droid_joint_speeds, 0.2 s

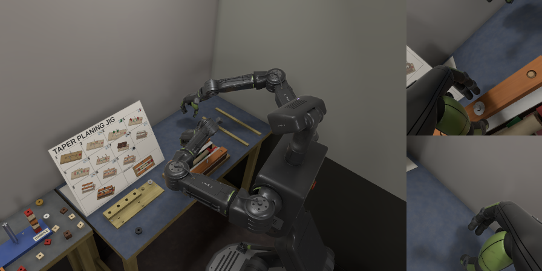R joints 110 45 -119 86 77 -48 49, 619 -271 137, 0 0 -100, 100 -1 0, 41, tips 15 19 124, 24 75 125, 6 74 126, -10 40 66, -21 39 59. L joints 85 3 -89 89 49 -85 77, 497 -96 98, -2 6 -100, -99 16 3, 42, tips 15 -19 124, 24 -75 125, 6 -75 126, -10 -41 65, -21 -38 58. Torso joints 429. Base. Camera -57 835 1204, 34 -64 -68, -85 -52 7

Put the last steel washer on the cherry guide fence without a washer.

[0.00, 0.00, 0.00, 0.00, 0.00, 0.00, 0.00, 0.57, 0.000, 0.000, 0.000, 0.000, 0.000, 0.000, 0.000, 0.000, 0.000, 0.000, 0.000, 0.000, 0.000, 0.000, 0.000, 0.10, 0.03, 0.12, 0.04, 0.11, -0.10, -0.07, 0.56, 0.000, 0.000, 0.000, 0.000, 0.000, 0.000, 0.000, 0.000, 0.000, 0.004, 0.005, -0.001, 0.000, 0.000, 0.000, 0.000, 0.000, 0.000, 0.00]
